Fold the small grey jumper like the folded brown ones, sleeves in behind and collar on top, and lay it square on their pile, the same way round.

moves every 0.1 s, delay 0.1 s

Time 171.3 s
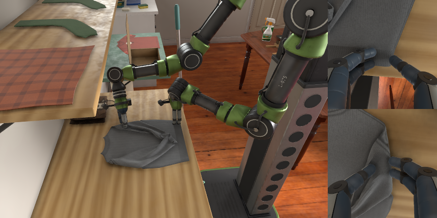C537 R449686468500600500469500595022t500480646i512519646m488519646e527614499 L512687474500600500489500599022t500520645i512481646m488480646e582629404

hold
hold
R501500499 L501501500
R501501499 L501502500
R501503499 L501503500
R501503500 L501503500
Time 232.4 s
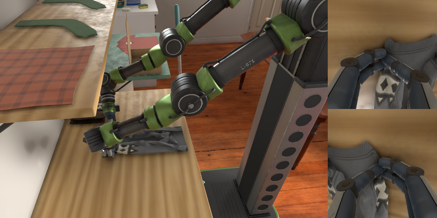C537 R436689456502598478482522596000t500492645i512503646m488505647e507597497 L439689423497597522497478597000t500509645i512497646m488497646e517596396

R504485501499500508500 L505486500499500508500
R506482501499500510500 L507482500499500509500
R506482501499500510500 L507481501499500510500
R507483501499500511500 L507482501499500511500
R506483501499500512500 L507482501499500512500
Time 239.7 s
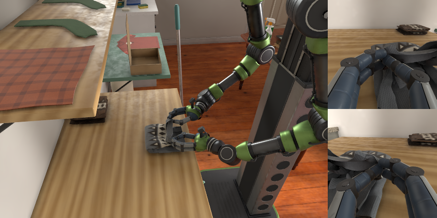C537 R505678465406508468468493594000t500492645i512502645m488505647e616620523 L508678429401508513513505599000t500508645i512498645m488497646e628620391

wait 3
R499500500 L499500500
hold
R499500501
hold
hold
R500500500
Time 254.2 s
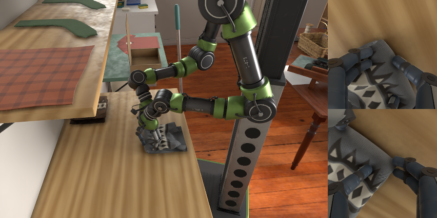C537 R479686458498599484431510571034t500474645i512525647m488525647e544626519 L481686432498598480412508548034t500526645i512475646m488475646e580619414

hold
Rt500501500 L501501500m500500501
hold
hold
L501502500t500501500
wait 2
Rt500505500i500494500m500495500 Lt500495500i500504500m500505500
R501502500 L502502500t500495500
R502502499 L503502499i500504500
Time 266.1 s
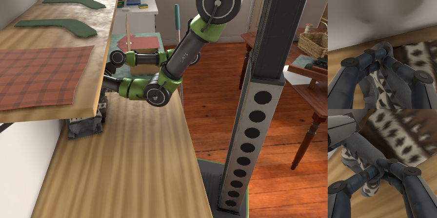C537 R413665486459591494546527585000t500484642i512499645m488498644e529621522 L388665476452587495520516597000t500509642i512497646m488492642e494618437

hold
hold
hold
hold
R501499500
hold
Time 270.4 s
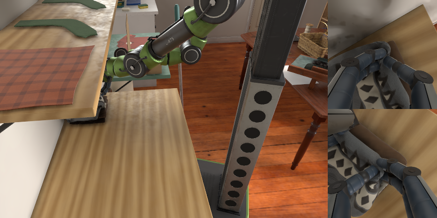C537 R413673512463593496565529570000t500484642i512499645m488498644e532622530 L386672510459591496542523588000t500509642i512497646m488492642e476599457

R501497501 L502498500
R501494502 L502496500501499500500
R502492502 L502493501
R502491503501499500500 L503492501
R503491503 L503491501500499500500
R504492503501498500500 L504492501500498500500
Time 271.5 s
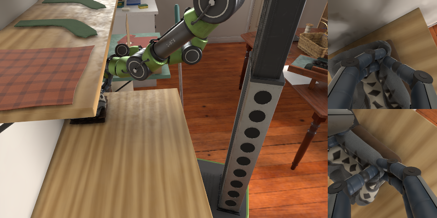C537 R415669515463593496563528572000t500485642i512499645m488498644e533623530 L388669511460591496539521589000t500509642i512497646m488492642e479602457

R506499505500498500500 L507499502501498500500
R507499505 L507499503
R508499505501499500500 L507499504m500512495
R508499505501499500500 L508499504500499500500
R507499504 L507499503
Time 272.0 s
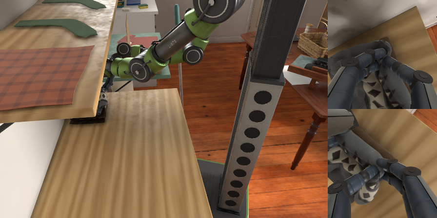C537 R417669517463593496562528574000t500485642i512499645m488498644e535624531 L390668513460592496538520590000t500509642i512497646m488492642e481603456

R505500503500499500500 L505499502
R503499501 L503499501
hold
hold
L501499499
hold
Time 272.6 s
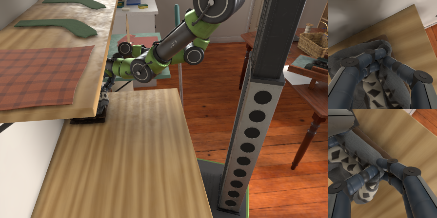C537 R418669518463593496561527574000t500485642i512499645m488498644e536624531 L392668513460592496537520591000t500509642i512497646m488492643e482604457

hold
L501499499
hold
L501499499
hold
L501499499
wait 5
R499499500500501499500 L499499500
R497499499500501498500 L497499500500501499500
R496500499500501497500 L495499500500501498500
R496501498500502496500 L494499499500501497500
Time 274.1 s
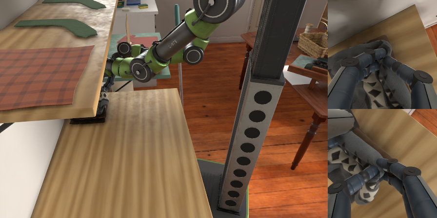C537 R417669518464593496562527574000t500485642i512499645m488498644e535624531 L391668513461592496538520590000t500509642i512497646m488492643e482604457

R496501498500502496500 L495501499500501497500
R496501498500502496500 L495500499500502497500
R497502499500501497500 L497502499
R498503499500501497500 L497501499500502498500
R498503499500501497500 L498503499500501498500
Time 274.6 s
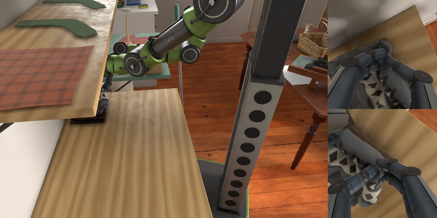C537 R415670517469595497565523572000t500485642i512499645m488498644e531622531 L389669513464593497540519590000t500509642i512497646m488492643e477599458

R499504499500501497500 L498503499500501498500
R499505499500501497500 L499505499500501498500
R500505499 L500505499
R500503499500501498500
L501502499
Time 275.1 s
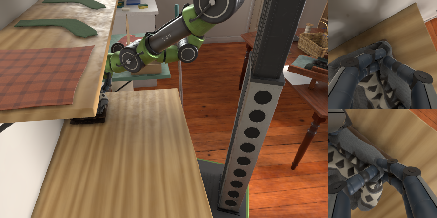C537 R415672517473596497567521572000t500485642i512499645m488498644e528621531 L388671513467594497542518589000t500509642i512497646m488492643e473594459

L501500499
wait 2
Ri500480488m500482489 Li500523487
Rt500514494i500492494m500494495 Lt500488494i500512493m500504498
Rt500499501i500513500m500514501 Lt500506501i500491499m500491502
Rt500489503i500525501m500523502 Lt500517503i500478500m500483504
Rt500486504i500525501m500527502 Lt500520504i500476500m500482504
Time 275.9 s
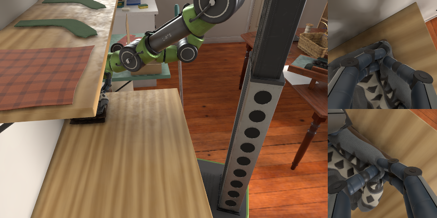C537 R415672517474597497567520571000t500485642i512502645m488501644e528620531 L388672513467594497542518589000t500509642i512496646m488491643e473594460

Rt500486503i500522500m500522501 Lt500519503i500480501m500483503
Rt500490502i500510501m500511501 Lt500510502i500491501m500488502
Ri500503500m500503500 Lt500502500i500498500m500491501
Lm500498500
Rt500499500 Lt500493498i500505499m500507499
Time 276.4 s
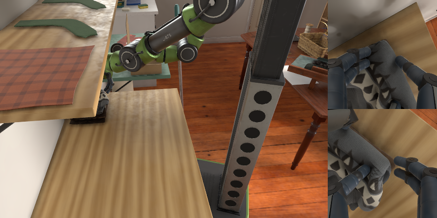C537 R415672517474597497567520571041t500469646i512527647m488527647e528621531 L388672513467594497542518589042t500531646i512473647m488470647e473594459

Ri500499500m500499500 Lt500488497i500509498m500512497
R501499500t500501499 L501499500t500485495i500511497m500514496
Rt500502499 Lt500489497m500510498
Rt500503499 L502498500t500496500i500504500m500505500
R502498500 L502498500t500501502i500500501m500501501
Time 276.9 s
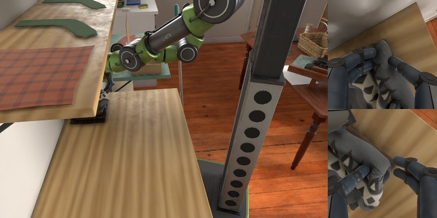C537 R415672517474597497567520571040t500470646i512526646m488526646e528621531 L387672513467594497542518589017t500516642i512483644m488482644e472593460

R502498501t500502500 L502497500t500503502m500500501
R502497501t500502500 L502496500i500499501
R502496501 L503495500t500502501m500500501
R502494501 L503494500t500502501i500499501
R503493501 L503493500i500499501
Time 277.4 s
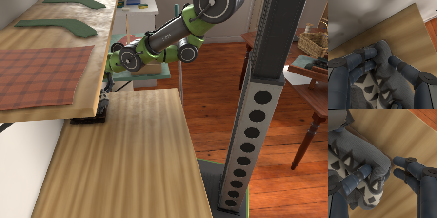C537 R415671517474597497567520571037t500472645i512526646m488526646e528621531 L388671514467594497542518589020t500519644i512482645m488482646e473594460

R504492501 L504492500
R504491501500499501500 L504491500
R505490501 L505490499
R505488500500499502500 L506488499
R506488500500500503500 L507486499500500501500
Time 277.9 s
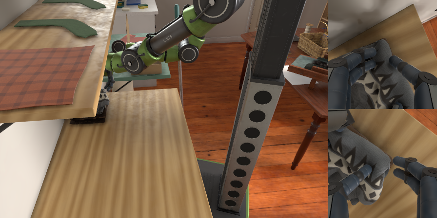C537 R416668518473596497567520572036t500473645i512526646m488526646e529621531 L389668514467594497542518589021t500520645i512481646m488482646e475596459

R507486500500500504500 L508485499500499502500t500505501i500495500m500494500
R508485500500499504500 L508484498t500507501i500493500m500492500
R508484501500499504500 L509484498499499502500
R509484501500499504500 L508484498499499503500
R508484501500499504500 L509484498
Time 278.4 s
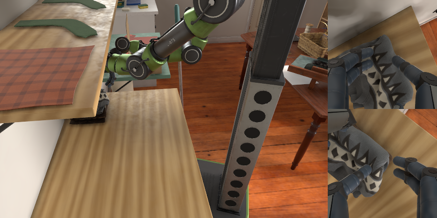C537 R419663518469595497565524572036t500473645i512526646m488526646e534623531 L391662513465594497541519589033t500526646i512476646m488476646e479601457

R509484500500498504500 L508483497500499503500
R510483500501498504500 L509483496501499503500
R510482499501498503500 L509483495501498503500
R511482499501498503500 L510483494501497503500
R512482498500498503500 L510481494501496503500
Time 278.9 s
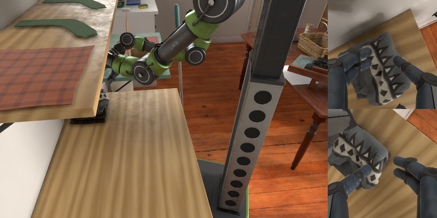C537 R422656518463593497562527574036t500473645i512526646m488526646e539625531 L395655512461592496539520590036t500527646i512474646m488474646e485607455

R513482499500498503500 L510481493501496503500
R513482499501498503500 L510482493501497503500
R509488499501498502500 L507488495
R505493499 L504494497500499502500
hold
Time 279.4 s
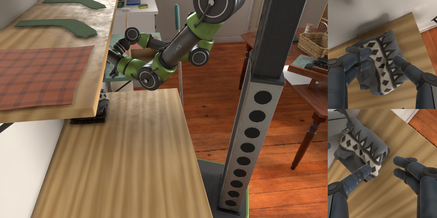C537 R427648518459591496558529576036t500473645i512526646m488526646e543626531 L398648510457590496534520592036t500527646i512474646m488474646e489611453

hold
L501499500
hold
hold
R501499499
L501499500
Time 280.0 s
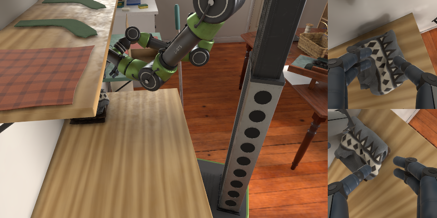C537 R427648518459591496558529576036t500473645i512526646m488526646e543626531 L398648509457590495533521592036t500527646i512474646m488474646e490611453

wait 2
L501499500
hold
Rt500499500i500501500m500501500 Lt500501500i500499500m500499500
R502502497t500490500i500510500m500510500 L501495494t500509500i500491500m500491500
R504507493499501500500t500482500i500518500m500518500 L500490486t500518500i500482500m500483500
R506511489499502500500t500475500i500525500m500525500 L499485477500500501500t500525500i500475500m500476500
R506513487499503500500 L499483473500500502500t500527500i500472500m500472500
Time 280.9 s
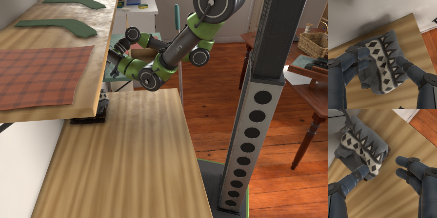C537 R427649517459591496558529576051t500465645i512533647m488533647e543626531 L398646508457590495533521592050t500534646i512468647m488467646e490612452

R506513487499503500500 L500482470500500502500t500525500i500476500m500473500
R505514486498503499500 L501483468500500502500t500524500i500475500m500475500
R505514486498503499500 L502484466500500502500
R504514485498503499500 L502486464t500509499i500490499m500491499
R504514485499503500500 L503489462500500502500t500503499
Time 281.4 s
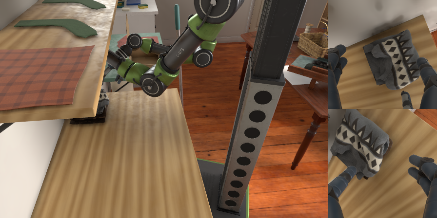C537 R429655512460592496562530573089t500446645i512552646m488552647e547627530 L398639496454589496533521592126t500572646i512428647m488429647e492614446

R504513485499504500500 L504491460m500499500
R503513485498504500500 L506495459499500502500
R503512485498504499500 L507497458
R502511486498504499500 L508500458499500502500
R501510486498504499500 L509501457499500502500
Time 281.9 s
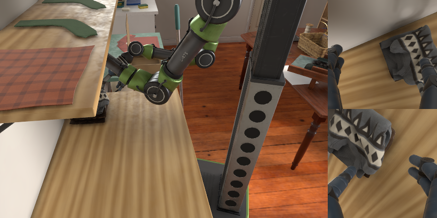C537 R430661505461592496566531569089t500446645i512552646m488552646e549627529 L399636479452587496532522592126t500575645i512426646m488426647e496618439

R499509486498504500500 L511502457499501502500
R497509486498504500500 L512502457
R494507487499504500500 L514504457498502501500
R492507487499504499500 L515506458498502501500
R491506487499504499500 L515507460498502501500
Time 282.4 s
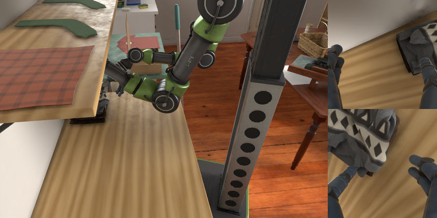C537 R429665499461592496570532564089t500446645i512552646m488552646e548627527 L403637460449586495533524591126t500575645i512426646m488426647e502622432

R490506489498504499500 L515508461498502501500
R490505489498503500500 L516509462498502501500
R490504490498503500500 L516510464
R493503492 L513509473499501501500
R496501496 L508505484
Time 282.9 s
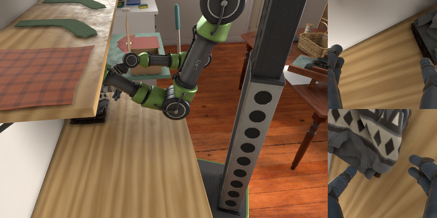C537 R424668494462593496574533559089t500446645i512552646m488552646e543626525 L409641443448585495536527590126t500575645i512426646m488426647e511625426

R499499499500501500500
hold
hold
hold
hold
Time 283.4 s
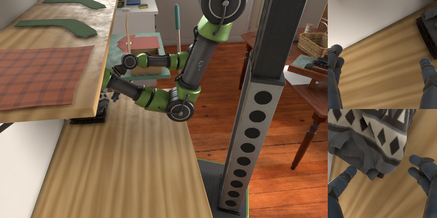C537 R423668493463593496575533558089t500446645i512552646m488552646e542625525 L411642439447585495536528589126t500575645i512426646m488426647e513626425

hold
R501500501
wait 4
R499499499
R498499498
R496499496
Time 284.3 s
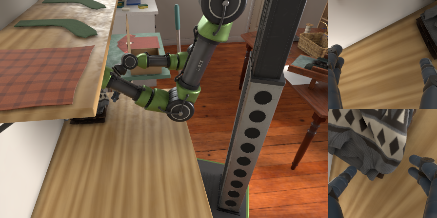C537 R423669493463593496575533558089t500446645i512552646m488552646e541625525 L411642439447585495536528589126t500575645i512426646m488426647e513626425

R496498496
R495498496
R495498496
R495498496
R495498496
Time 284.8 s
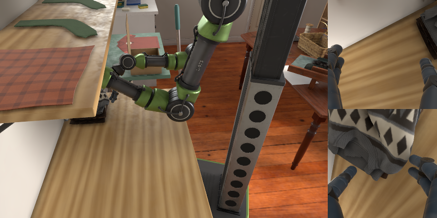C537 R421668491463593496575533558089t500446645i512552646m488552646e539625524 L411642439447585495536528589126t500575645i512426646m488426647e513626425

R495498496
R495498496
R495498496
R496499496
R496499496
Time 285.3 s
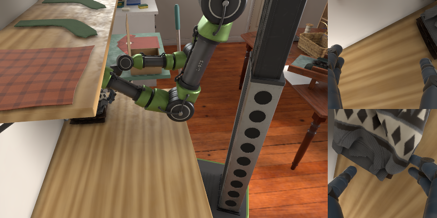C537 R418668489463593496575532558089t500446645i512552646m488552646e536624523 L411642439447585495536528589126t500575645i512426646m488426647e513626425

R496499496
R495498496
R495498496
hold
R499499499
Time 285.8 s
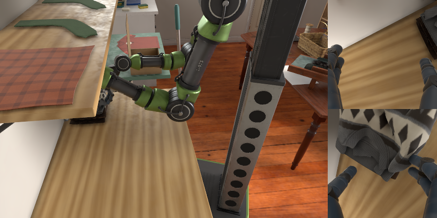C537 R415668488463593496575533558089t500446645i512553646m488552646e533622522 L411642439447585495536528589126t500575645i512426646m488426647e513626425

hold
hold
R505499502t500499500i500501500m500501500
R510498505t500490500i500510500m500510500
R513497508t500482500i500518500m500518500
R514495510500499500500t500481500i500519500m500520500
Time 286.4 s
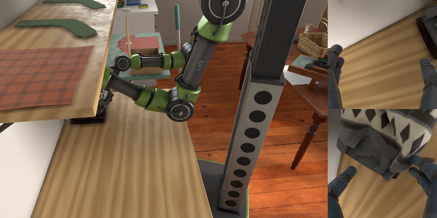C537 R416668488463593496575532558093t500444645i512555647m488554647e534623522 L411642439447585495536528589126t500575645i512426646m488426647e513626425

R514494511t500487500i500513500
R514493513501498500500
R513491516
R513488518501498501500
R514484521501497501500
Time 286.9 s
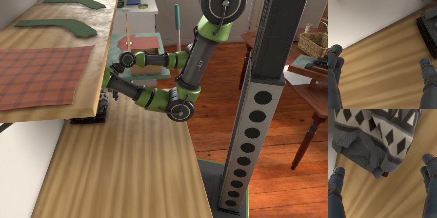C537 R421665493463593496574532559126t500425646i512574647m488574647e540625524 L411642439447585495536528589126t500575645i512426646m488426647e513626425

R513480524502495501500
R511477527502494501500
R508475528503494501500
R505475527503494501500
R502475525503494501500
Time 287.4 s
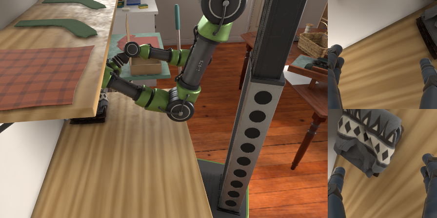C537 R426657503461592496569532565126t500425646i512574647m488574647e544626528 L411642439447585495536528589126t500575645i512426646m488426647e513626425

R500476523502494501500
R499476522502495501500
R499477521502495501500
R499477520502495501500
R499478519502495501500
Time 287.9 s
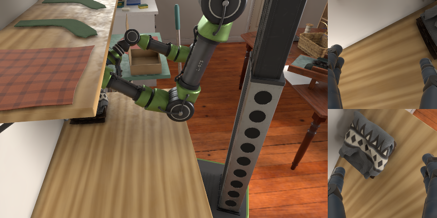C537 R426647513460592496563531572126t500425646i512574647m488574647e542626530 L411642439447585495536528589126t500575645i512426646m488426647e513626425

R499480517502496501500
R500486512
R501492506501498500500
hold
hold
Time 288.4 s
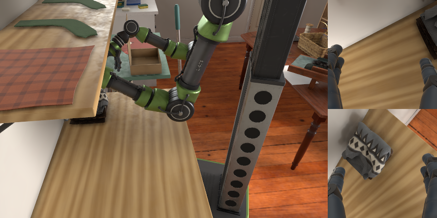C537 R425640519459591496558529576126t500425646i512574647m488574647e539625532 L411642439447585495536528589126t500575645i512426646m488426647e513626425

hold
hold
hold
hold
hold
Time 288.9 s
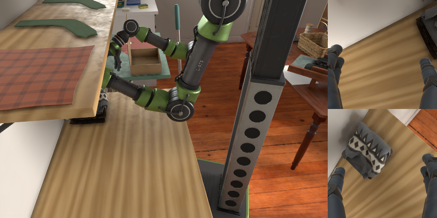C537 R425640519460591496558529576126t500425646i512574647m488574647e539625532 L411642439447585495536528589126t500575645i512426646m488426647e513626425

hold
hold
hold
hold
hold
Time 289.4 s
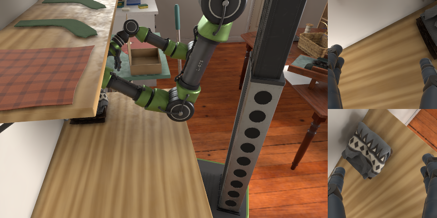C537 R425640519460591496558529576126t500425646i512574647m488574647e539625532 L411642439447585495536528589126t500575645i512426646m488426647e513626425

done
